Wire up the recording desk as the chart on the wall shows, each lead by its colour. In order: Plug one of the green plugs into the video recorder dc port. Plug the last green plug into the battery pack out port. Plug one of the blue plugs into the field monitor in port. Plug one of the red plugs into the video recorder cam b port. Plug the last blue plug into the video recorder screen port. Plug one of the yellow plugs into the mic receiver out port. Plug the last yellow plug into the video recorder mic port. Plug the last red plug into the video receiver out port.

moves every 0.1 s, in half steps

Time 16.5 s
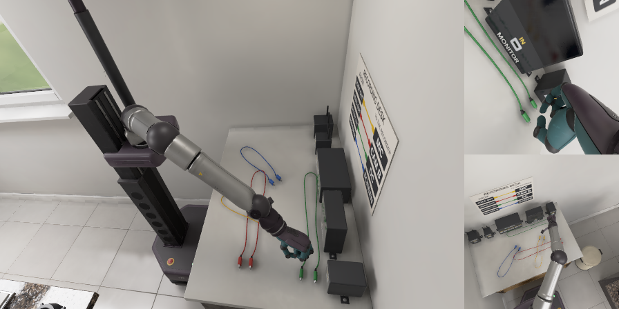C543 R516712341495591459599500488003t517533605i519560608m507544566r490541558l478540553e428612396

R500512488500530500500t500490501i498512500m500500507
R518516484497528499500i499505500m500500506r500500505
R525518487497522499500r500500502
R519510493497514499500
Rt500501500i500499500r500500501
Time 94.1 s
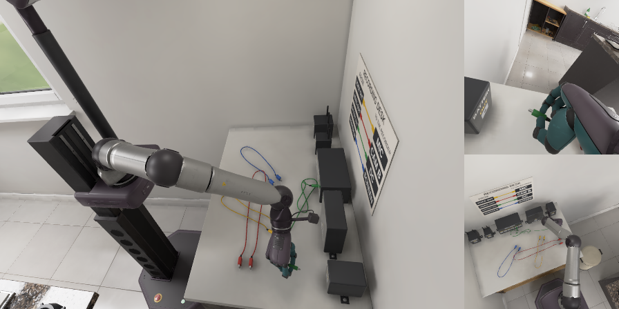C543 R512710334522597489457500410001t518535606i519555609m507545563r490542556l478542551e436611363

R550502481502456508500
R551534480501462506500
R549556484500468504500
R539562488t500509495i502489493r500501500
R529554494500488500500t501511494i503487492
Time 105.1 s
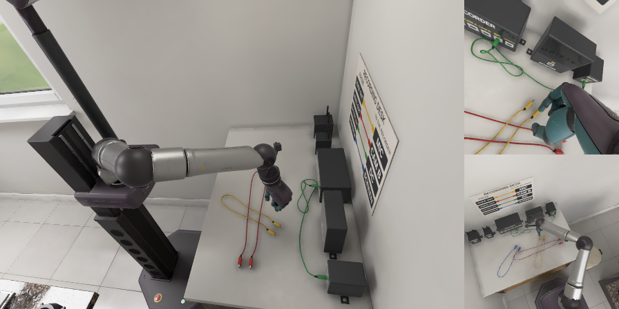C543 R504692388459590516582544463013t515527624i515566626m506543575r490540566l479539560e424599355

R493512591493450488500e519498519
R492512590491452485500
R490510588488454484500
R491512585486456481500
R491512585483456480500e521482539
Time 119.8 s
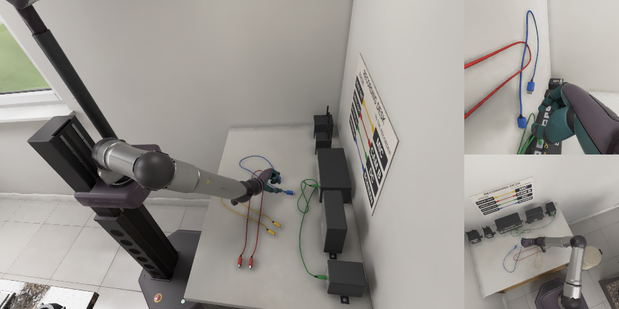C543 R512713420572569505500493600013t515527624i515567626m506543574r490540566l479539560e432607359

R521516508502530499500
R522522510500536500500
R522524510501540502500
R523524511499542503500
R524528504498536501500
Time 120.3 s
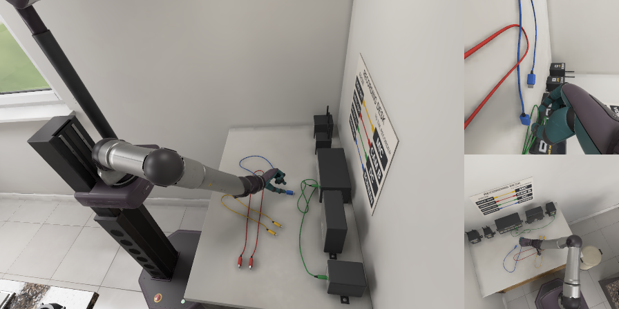C543 R517717421571570489523492597013t515527624i515567626m506543574r490540566l479539560e437610364

R521532499497524499500
R515532493
R507530496e512530504
R503522498e506524499
R500514500
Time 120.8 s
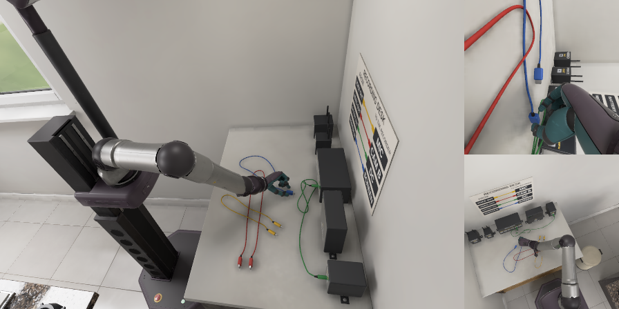C543 R520723420569569481533493594013t515527624i515567626m506543574r490540566l479539560e442613371

hold
hold
hold
Rt500505500i500494500
hold
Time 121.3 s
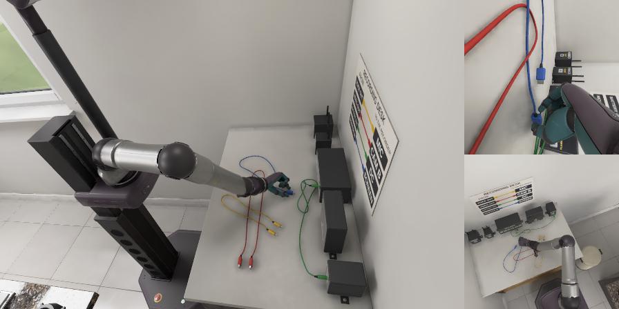C543 R520724421570569481533493594010t515529624i515564626m506543574r490540566l479539560e442613371

Ri500494500
Rt500504500i501493500
Rt500504500i501494500
Rt500504500i501493500
Rt500501500i500496499
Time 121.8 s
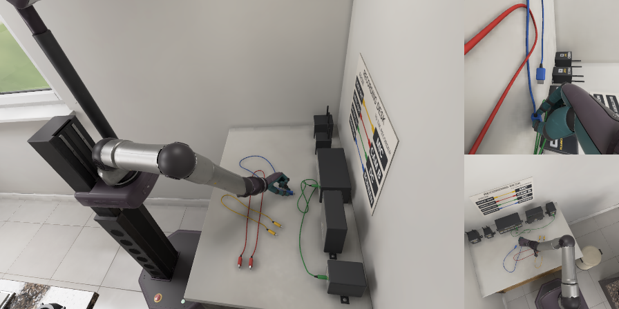C543 R520724421570569481533493594002t515533625i516557627m506543574r490540566l479539560e442613371

Rt500505498i501492497m500500499r500500499l500500499
Rt501510496i502489495m501500497r500500497l501500497
Rt501513496i502489496
Ri502489496m500500497r500500497l501501497
Rm500500497r500500497l501501497
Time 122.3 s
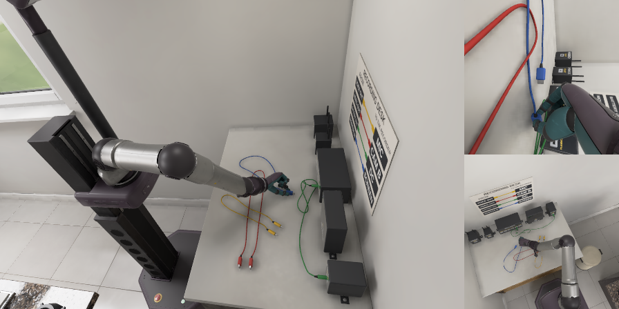C543 R520724421570569481533493594001t515534624i517556626m506543570r490540562l479539556e442613371

Rm500500497r500500497
Rm500500497r500500497l500500498
hold
Rm500500497r500501497l500500498
hold
R497496499
R497486499m500501498r499501499l500501499
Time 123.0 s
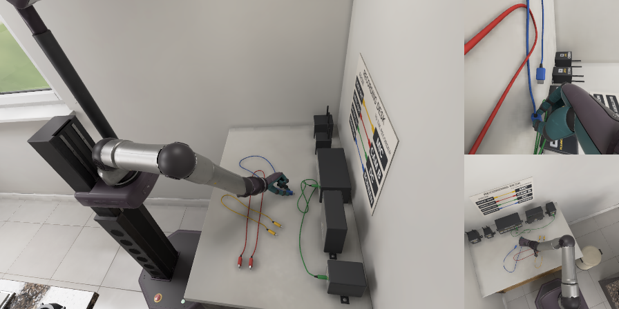C543 R520724421570569481533493594001t515534624i517556626m506543565r491541557l479540552e442613371

R498470497498500501500
R498448489493496507500
R500430481488494515500t502511497m500501499r500502499l500501499
R501424471479490522500
R501426464472488527500
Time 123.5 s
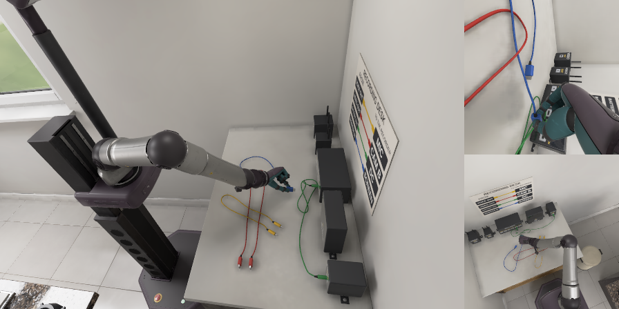C543 R520713417565573478529503596002t516534624i517556626m506545563r490543556l478542551e439603371

R503438458466486528500
R503446456464486529500
R502456454461486528500
R502464454459486525500
R503470456458486523500
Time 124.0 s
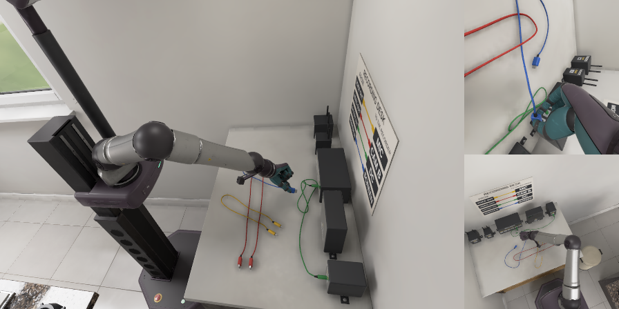C543 R521704408554576464517532593002t516534624i517556626m506545563r490543556l478542551e434594370

R502476457459486521500
R503480458458486519500
R502484457456486515500
R502488457454486514500
R502492457453486512500
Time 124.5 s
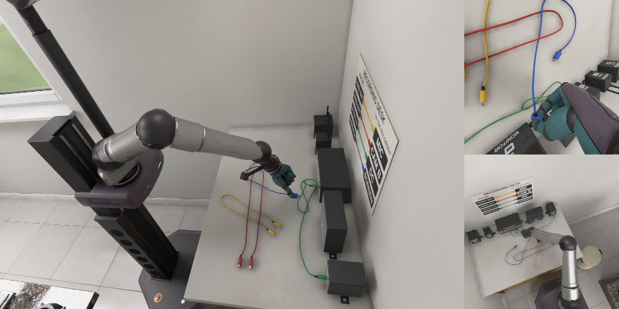C543 R522701399550569447503560580002t516534624i517556626m506545563r490543556l478542551e436590378

R502496457453486508500
R503498456452486506500
R503502456453486503500
R503504456452486501500
R503510456452486499500
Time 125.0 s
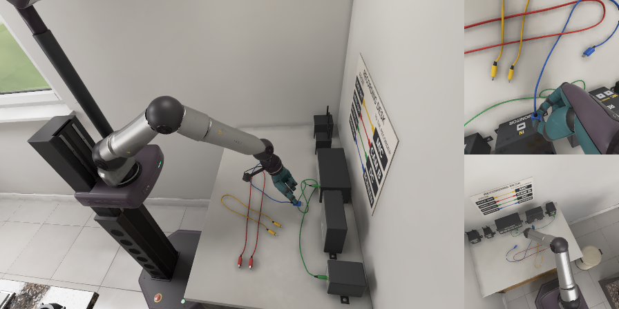C543 R523701390554550433494582556002t516534624i517556626m506545563r490543556l478542551e439589390

R503514456453486496500
R505520455454484493500
R507526454453484491500
R509536453454484490500
R511546453455484488500
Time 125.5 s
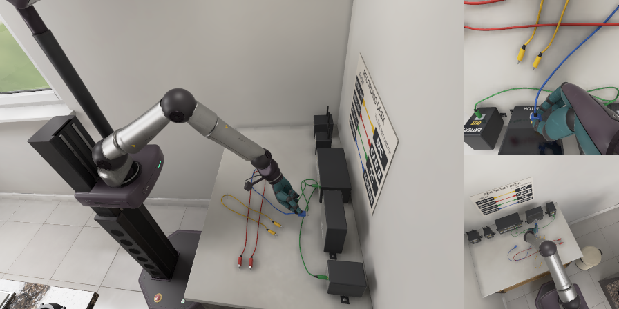C543 R525705380563524426494596527002t516534624i517556626m506545563r490543556l478542551e445593406

R514558458459484487500
R518568463467486488500
R517568473478490490500
R515560482487494494500
R507538489
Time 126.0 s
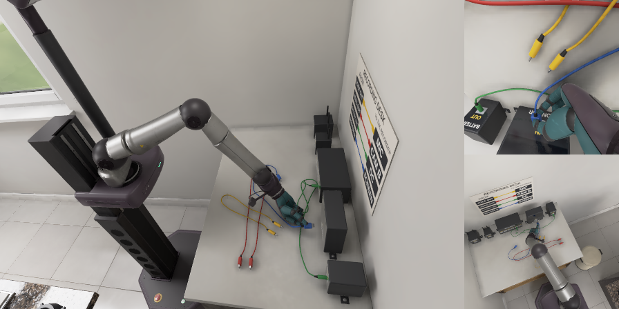C543 R529717374570506428499600508002t516534624i517556626m506545563r490543556l478542551e451608416

hold
R498506497499500498500
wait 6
R498498497
hold
hold
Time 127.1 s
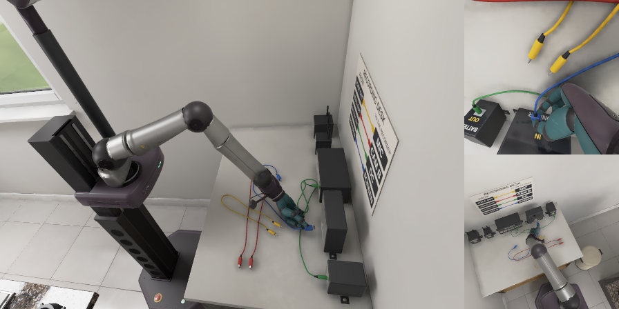C543 R530718374570505429500600507002t516534624i517556626m506545563r490543556l478542551e452611416

R501498497500498500500t500511496i501487495
R505498497500496500500
R508498498501494502500
R511500498501494502500
R512500497501492502500
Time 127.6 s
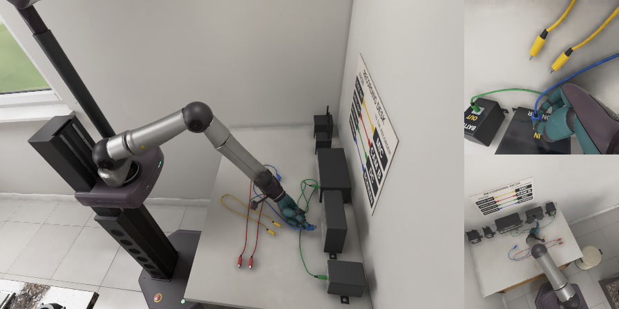C543 R531718374572506430499600507002t515534624i516555626m506545563r490543556l478542551e452611415

R512500497501492502500
R512498497501492502500
R512498497501492502500
R512498497
R511498495
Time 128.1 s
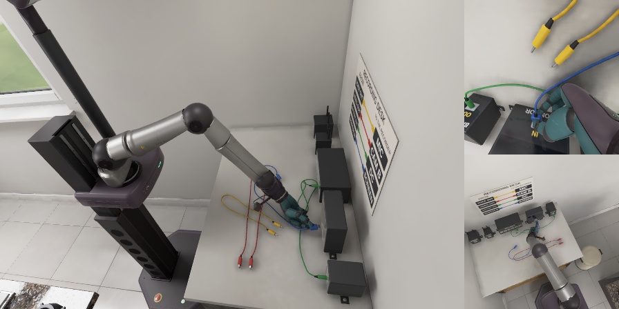C543 R534718374575507434498600508002t515534624i516555626m506545563r490543556l478542551e452612414

R510498496
hold
R503498498
hold
hold
